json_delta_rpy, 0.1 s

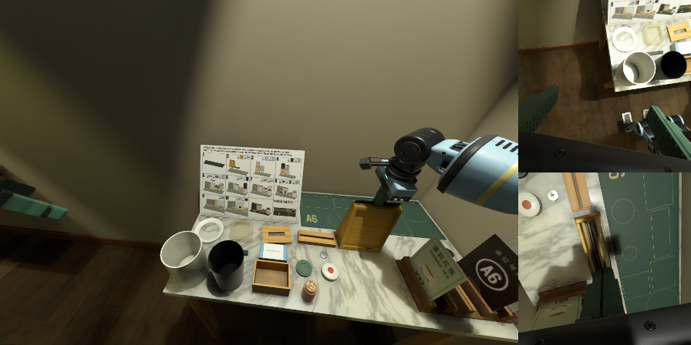R 595 -308 215, 12 -1 -99, 99 1 12, 1. L 343 421 394, 39 -15 -91, -35 -94 0, 110. Base. Camera 165 10 632, 78 9 -62, 12 -99 0

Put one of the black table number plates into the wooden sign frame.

{"right": {"position": {"x": -0.2, "y": -0.2, "z": -0.5}}}
